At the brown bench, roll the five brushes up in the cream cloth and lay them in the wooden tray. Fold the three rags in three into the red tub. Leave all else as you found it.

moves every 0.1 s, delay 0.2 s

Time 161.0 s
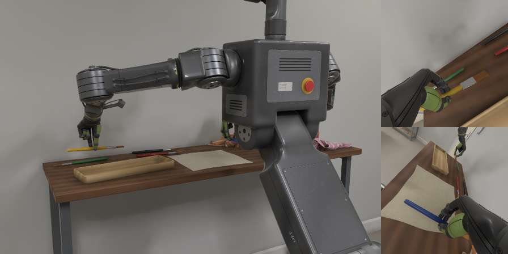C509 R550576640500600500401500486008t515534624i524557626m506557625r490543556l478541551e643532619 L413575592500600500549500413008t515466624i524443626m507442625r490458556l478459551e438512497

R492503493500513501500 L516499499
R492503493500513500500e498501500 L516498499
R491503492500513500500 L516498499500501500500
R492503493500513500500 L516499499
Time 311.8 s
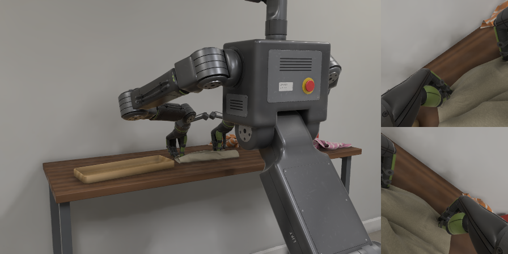C509 R535592651493600497455499589000t515539625i522550625m505548625r488547621l473549610e624552612 L495594630506600503544500410000t515458624i527452625m503450624r487453622l472451609e457531546

hold
R501500499 L500500498
R501498498500500500500 L500497498501500501500
R502494498501500501500 L500493497
R502489497 L501489496
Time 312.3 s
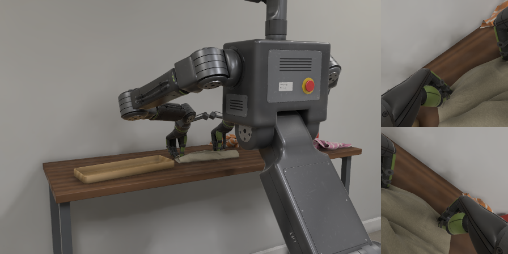C509 R535592651494600497455500589000t515539625i522550625m505548625r488547621l473549610e624552612 L495593629506600504544501410000t515457624i527452625m503449625r487453622l472451609e456531546

R503486495502500501500 L502485495502500501500
R502484494503500501500 L503484494503500501500
R503485492503500502500 L504484493504500502500
R504485491504500502500 L504485492504500502500
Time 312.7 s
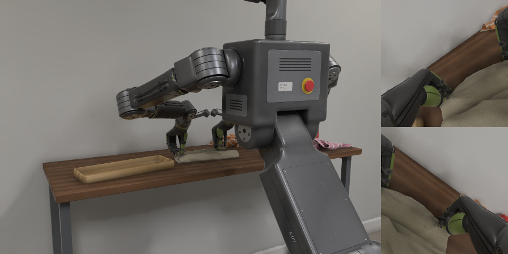C509 R536587649492600500455496589000t515539625i522550625m505548625r488547621l473549610e626551612 L496588628505600506544504410000t515457624i527452625m503449625r487453622l472451609e455529544

R506487490504500502500 L505486490504500502500
R506487489504500502500 L505487489504500502500
R506489488504500502500 L506489488504500502500
R507491487504500502500 L507492487504500503500
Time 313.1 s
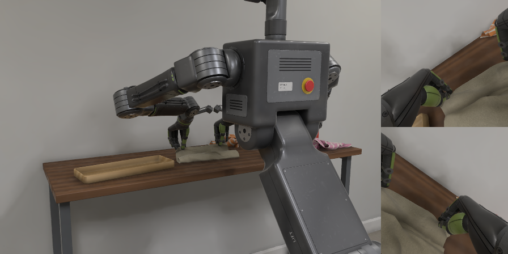C509 R538581646489599506456490589000t515539625i522550625m505548625r488547621l473549610e630551611 L498582624502599513544511411000t515457624i527452625m503449625r487453622l472451609e453528542

R507494485504500502500 L508494485504500503500e498500496
R507496484505499502500 L508496484504500502500e498501495
R508498484505500502500 L507497485505500502500e498504494
R508500484504500502500 L507500485505500502500e500507494
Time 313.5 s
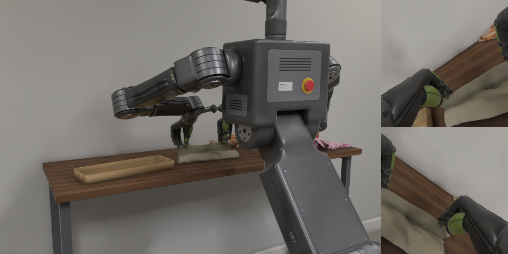C509 R541579640486598513456482588000t515539625i522550625m505548625r488547621l473549610e634552609 L501579618498598519544518412000t515457624i527452625m503449625r487453622l472451609e452529540

R507502485504500503500 L507503485505500503500e501508495
R507504487505500503500 L507504486505500503500
R506505488504500502500 L507506487504500502500
R505504489504500502500 L506504490503500502500
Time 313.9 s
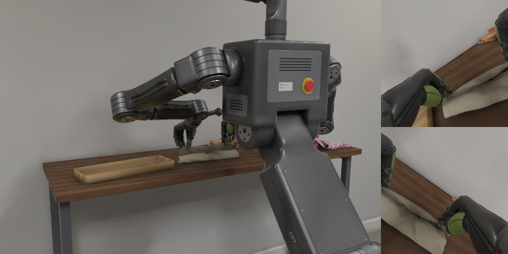C509 R544580634482596520457474587000t515539625i522550625m505548625r488547621l473549610e639555605 L503581612495596526543526414000t515457624i527452625m503449625r487453622l472451609e452532537

R504503492503500501500 L504503492502500502500
R503502494502500501500 L503502495502500501500
L501501497
hold
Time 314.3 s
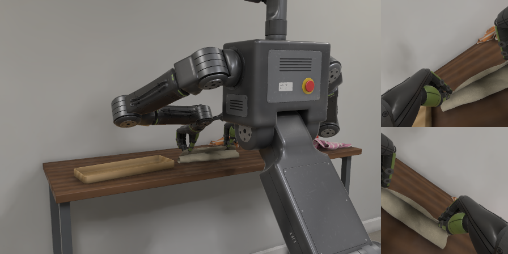C509 R545581631480595524458470585000t515538625i522549625m505548625r488547621l473549610e642556602 L505582609493595530542530415000t515457624i527452625m503449625r487453622l472451609e453535536

R500499499
hold
hold
R501500497 L501499498
R502500495e501498501 L502500496500501500500
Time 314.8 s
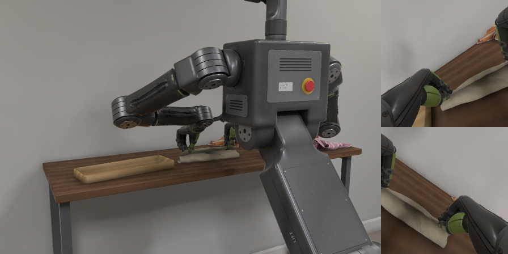C509 R545581631480595524458470585000t515538625i522549625m505548625r488547621l473549610e642556602 L505582609493595530542530415000t515457624i527452625m503449625r487453622l472451609e453535535

R504501492500501499500 L503502494500502500500
R505502490499502499500 L504502493499502500500
R505503488499502499500 L504502492499502499500
R505502488499502499500 L504502492499502499500
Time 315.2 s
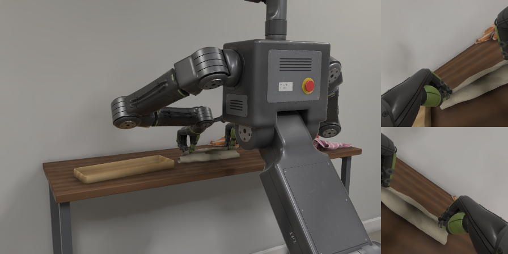C509 R547582628481595523459471586000t515538625i522550625m505548625r488547621l473549610e643556601 L506583607493595530541530414000t515457624i527452625m503449625r487453622l472451609e452536534

R505503488499502499500 L504503492499502500500
R505504488498502499500 L504504492499502500500
R505505489498502499500 L504505493498501499500
R505506490497501499500 L504506493497501498500
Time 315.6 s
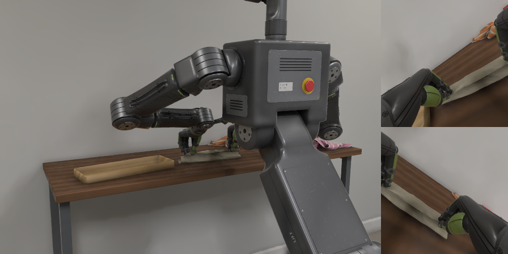C509 R549584623483596522461473588000t515539625i522550625m505548625r488547621l473549610e643558599 L508585604495596528538528412000t515457624i527452625m503449625r487453622l472451609e452536533

R504507491497501499500 L504507494497501498500e499499500
R504507492497501498500 L503507494497501499500
R503506494 L502506495497501499500
R502504496498501499500 L502504496
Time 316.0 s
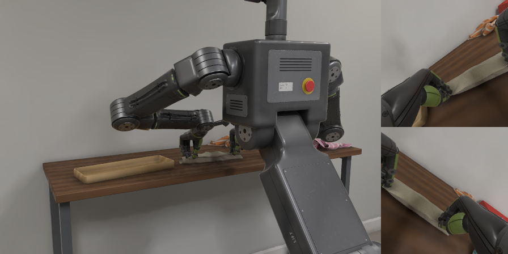C509 R551587619485597518462477590000t515539625i522550625m505548625r488547621l473549610e643560597 L509588601498597524538523410000t515457624i527452625m503449625r487453622l472451609e452536532

R501502497
hold
hold
hold
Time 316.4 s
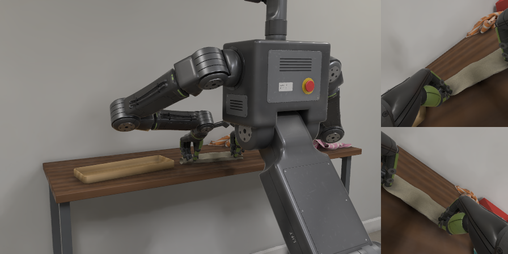C509 R551589618486598516463479590000t515539625i522550625m505548625r488547621l473549610e643560596 L510589600498597522537521410000t515457624i527452625m503449625r487453622l472451609e452537532

hold
hold
hold
hold
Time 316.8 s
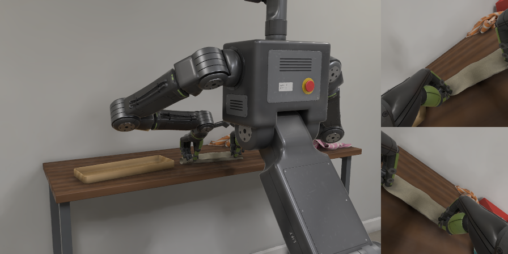C509 R551589618486598516463479590000t515539625i522550625m505548625r488547621l473549610e643560596 L510589600498597522537521410000t515457624i527452625m503449625r487453622l472451609e452537532

hold
R501499498t503530487 L501500498499500500500
R502499497499500500500t502520492i498492496m499499498r499505501l499504500 L502500496t502485493i493506497m501503498r500496500l499496500
R503499495t500504497i499504500m499508500r500508500l499511500 L503499495498500499500t501501499i494494500m501494500r500489501l499491500
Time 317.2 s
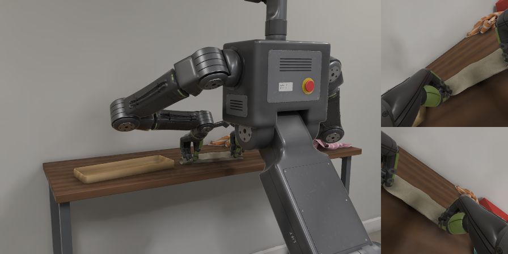C509 R551589618486598516463479590000t515539625i522550625m505548625r488547621l473549610e643560596 L510590600498598522537521410000t515457624i527452625m503449625r487453622l472451609e452537532

R504499494498500500500t500493499i500512501m499512500r500512500l500514500 L504499493497500499500t501511500i496488500m501490500r500486500l499488500
R504500493497499499500t500491500i500515501m500514501r501508500l500511500 L503499493497500499500t503514501i499486500m501491499l500489500
R504499493497499498500t500490500i500510499m500509500r500509500l500507500 L504500493497500499500t502513501i499489499r500493499
R503499493496500498500t500496500i500503499m500504500r500505500l500503500 L503499493496500498500t500505500i499496500m500498500l501496500
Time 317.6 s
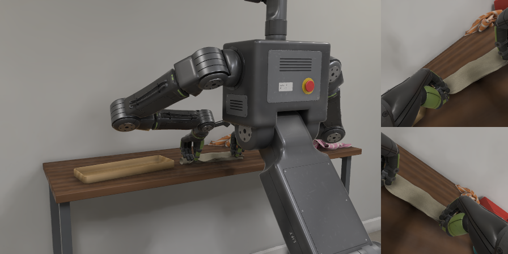C509 R552589615486598513462483591010t515535624i521560626m504559625r488558621l472562610e644560596 L511590598500598518538517409009t515464624i522441625m504440625r487440622l471439609e452537532

R503498494496500499500i500498499e499497503 L504498493496500498500t500501500i499501500
R503497494496500499500 L503498494496500498500
R504497495497500498500m500499500 L503497495496500499500
R503494498497500498500 L500494497497500499500
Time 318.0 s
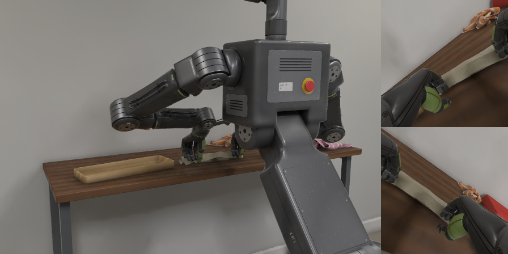C509 R554589613489599507461489592017t515531624i521563625m504563625r488563621l472565610e644560597 L513590595502599512538511408017t515469624i521437625m504438625r487437621l472436609e452537532

R503491501497500499500 L499491498498500499500
R504489502498500499500 L498489498498500499500
R504488502498500499500 L498488499498500499500e496490502
R504487503498500499500 L498488500498500499500
